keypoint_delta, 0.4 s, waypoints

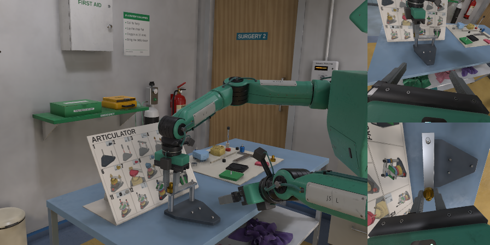R -31 443 1034, 0 100 1, 85 1 -53, 25. L 167 384 849, -42 50 76, 88 1 48, 110. Base. Camera 540, 1 21 98, 100 -3 0

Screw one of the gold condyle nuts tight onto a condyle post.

R502500500532500496463500504 L500500500 B500500500
